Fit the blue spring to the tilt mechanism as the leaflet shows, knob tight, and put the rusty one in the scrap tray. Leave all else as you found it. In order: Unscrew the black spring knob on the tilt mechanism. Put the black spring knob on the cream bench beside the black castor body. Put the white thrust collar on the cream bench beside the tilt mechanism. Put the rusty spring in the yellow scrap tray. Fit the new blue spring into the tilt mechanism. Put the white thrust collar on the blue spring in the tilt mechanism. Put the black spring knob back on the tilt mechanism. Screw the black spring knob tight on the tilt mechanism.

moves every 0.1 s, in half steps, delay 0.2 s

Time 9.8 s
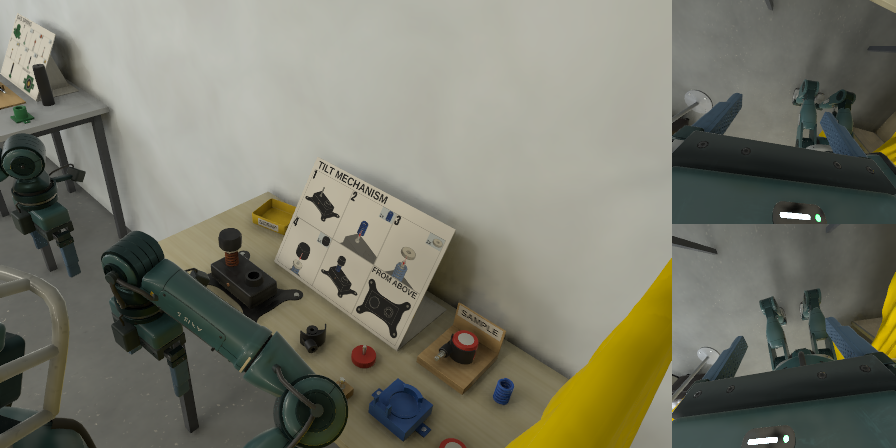C535 R435669386500600500577500436110e494649356 L373667447500600500576500435110e306631417

hold
B502501500
B507505500
B513510500
B520516500
B527521500
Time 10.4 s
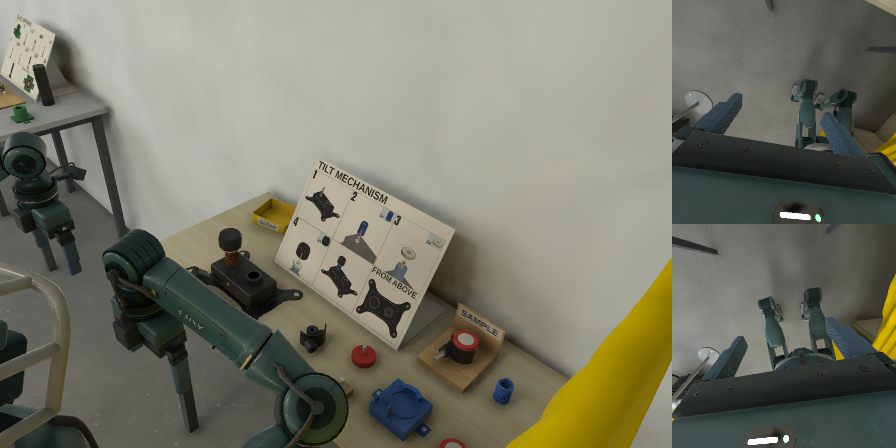C535 R435669389500600500577500436110e494649359 L373667450500600501576500435110e307631420

B533525501
B538528501
B543531501
B546534500
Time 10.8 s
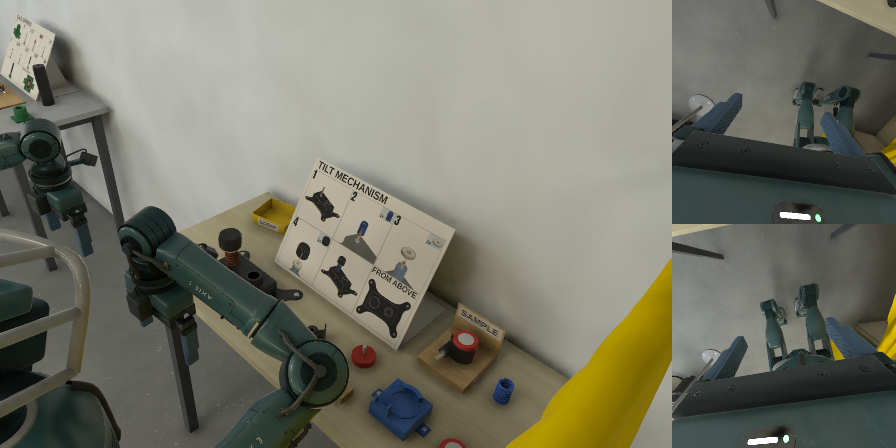C535 R435669404500600500577500436110e495649370 L373667464500600501576500435110e307631432

B548537500
B549538500
B551538501
B550537501
